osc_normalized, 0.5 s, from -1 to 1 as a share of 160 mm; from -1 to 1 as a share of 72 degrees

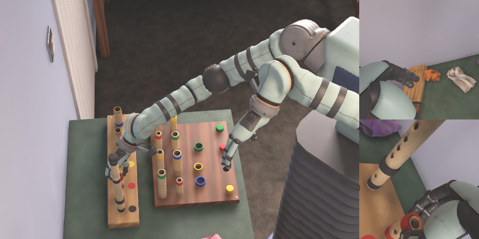R 528 -524 72, 1 1 -100, 98 -21 0, 19, tips 14 23 105, 21 55 106, 6 55 105. L 504 -79 596, 0 0 -100, -100 0 0, 81, tips 13 10 103, 18 -89 104, 3 -90 105. Base. Camera 1174 381 1668, -46 -45 -77, -69 73 -1

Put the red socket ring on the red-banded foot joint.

[0.001, 0.000, 0.006, 0.000, 0.000, 0.000, 0.40, -0.010, -0.112, 0.029, 0.010, 0.073, 0.015, 0.002, 0.057, 0.018, 0.000, 0.000, 0.000, 0.000, 0.000, 0.000, -1.00, 0.000, 0.000, 0.000, 0.000, 0.000, 0.000, 0.000, 0.000, 0.000, 0.000, 0.000, 0.000]
